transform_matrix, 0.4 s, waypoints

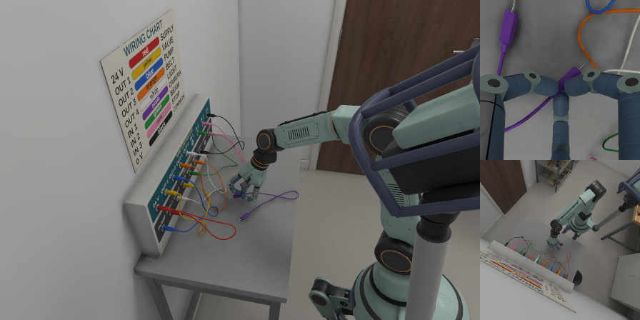R 482 -10 33, 34 20 -92, 84 -51 20, 8, tips 0 -11 132, 12 7 129, -9 6 133. Base. Camera 131 664 829, 35 -68 -64, -89 -45 -2
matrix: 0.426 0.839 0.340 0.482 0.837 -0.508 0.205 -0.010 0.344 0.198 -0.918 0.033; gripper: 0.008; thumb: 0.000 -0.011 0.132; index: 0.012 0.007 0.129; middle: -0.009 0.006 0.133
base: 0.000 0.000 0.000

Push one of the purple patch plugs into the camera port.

matrix: 0.426 0.839 0.339 0.478 0.837 -0.507 0.205 -0.012 0.344 0.197 -0.918 0.047; gripper: 0.000; thumb: 0.000 -0.007 0.130; index: 0.010 0.006 0.129; middle: -0.003 0.002 0.128
